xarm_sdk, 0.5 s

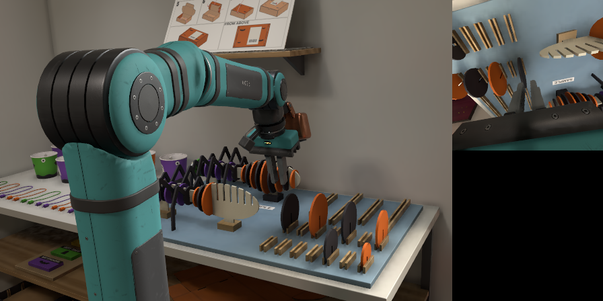R 624 95 149, 26 1 -97, -3 100 1, 13. Camera -346 -433 475, 80 56 -22, 56 -83 -6
arm.set_servo_cartesian([623.8, 95.2, 149.2, 179.7, 15.0, -178.3])
arm.set_gripper_position(101)

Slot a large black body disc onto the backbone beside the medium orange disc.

arm.set_servo_cartesian([628.9, 79.6, 130.0, 180.1, 15.1, -178.3])
